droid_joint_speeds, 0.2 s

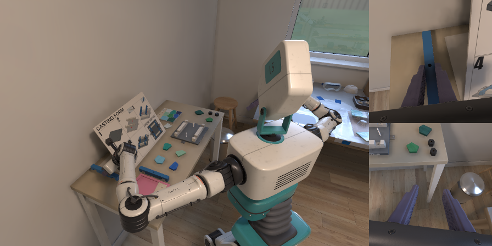R joints 52 74 -25 116 -94 80 11, 503 -324 161, 58 27 -77, 42 -91 0, 50. L joints 57 98 -60 110 -120 63 60, 459 601 60, 50 39 -77, 61 -79 0, 20. Torso joints 291. Base. Camera -355 582 844, 74 -37 -57, -45 -89 0

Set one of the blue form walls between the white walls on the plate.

[-0.01, 0.00, 0.00, 0.00, 0.00, -0.01, 0.00, 0.61, 0.42, 0.50, 0.04, 0.54, 0.46, 0.27, -0.27, 1.00, 0.003, 0.000, 0.000, 0.00]
